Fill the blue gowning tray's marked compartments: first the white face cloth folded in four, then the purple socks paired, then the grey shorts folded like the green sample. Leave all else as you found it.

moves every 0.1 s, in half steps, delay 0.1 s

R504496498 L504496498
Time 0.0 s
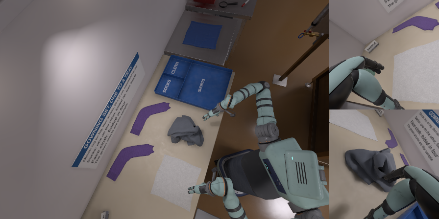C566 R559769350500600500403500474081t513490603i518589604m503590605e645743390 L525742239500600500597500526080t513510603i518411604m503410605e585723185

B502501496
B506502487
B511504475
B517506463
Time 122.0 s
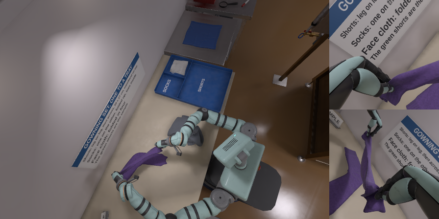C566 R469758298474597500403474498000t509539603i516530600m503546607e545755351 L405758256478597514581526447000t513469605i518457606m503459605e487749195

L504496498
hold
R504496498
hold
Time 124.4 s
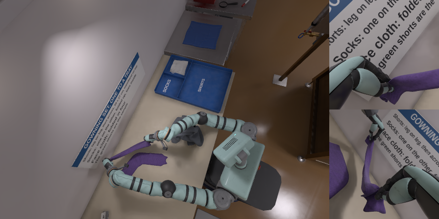C566 R449761308474596501404474505000t509539603i516530600m503546607e542754343 L385760277469592524573539444000t513469605i518457606m503459605e484744237

hold
hold
hold
hold
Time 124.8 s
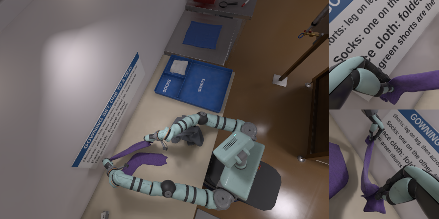C566 R449761308473596501404473505000t509539603i516530600m503546607e542754343 L385760277469592524573540444000t513469605i518457606m503459605e484744236

hold
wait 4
R504506498500502500500 L509504496e493526477
R503514496 L510516497501502502500e485544452
R502520495500502500500 L509526496502502504500e485546452
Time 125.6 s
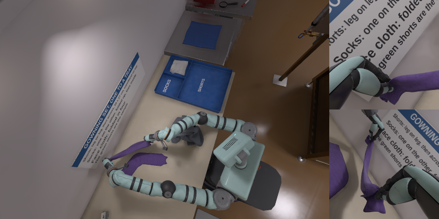C566 R449762308473596501404473506000t509539603i516530600m503546607e541755343 L385761276468592524573540444000t513469605i518457606m503459605e482748231

R505518491 L510522493502504504500
R509508487501502497500 L513510489
R511496481500502496500 L514498484499502498500
R516488472500500496500 L518488473497500495500
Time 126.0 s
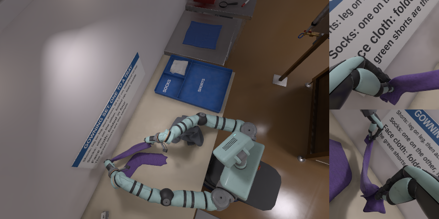C566 R450765306475597502403475507000t509539603i516529600m503546607e541756341 L385765275468591525571541443000t513469605i518457606m503460605e481753223

R519486466500500496500 L524484466495500494500
R522486463500500496500 L526484463495500494500
R521486465500500496500 L527486465495500494500
R518488473498500496500 L522488472495500494500
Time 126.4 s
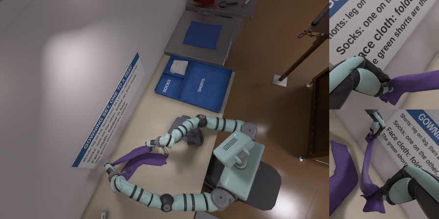C566 R453763298478598502403478507000t509539603i516529600m503546607e540754337 L389763267472593522573536441000t513469605i518457606m503460605e482752214

R516494479498500496500 L518492478497500495500
R514500482 L514498484497500495500
R511504486501500497500 L513504485
R509508487500500496500 L513508485498502496500
